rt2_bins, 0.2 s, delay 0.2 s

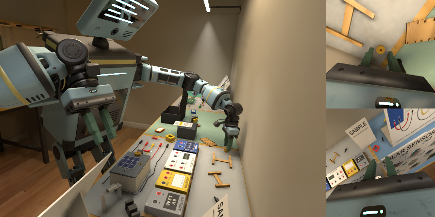R 450 -292 311, 56 -4 -83, -5 -100 1, 27. L 580 411 35, 0 0 -100, -55 84 0, 40. Base. Camera 780 -551 505, -53 80 -29, 83 56 5

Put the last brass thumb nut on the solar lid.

0 128 128 128 128 128 128 193 128 128 123 128 128 128 162 128 128 128
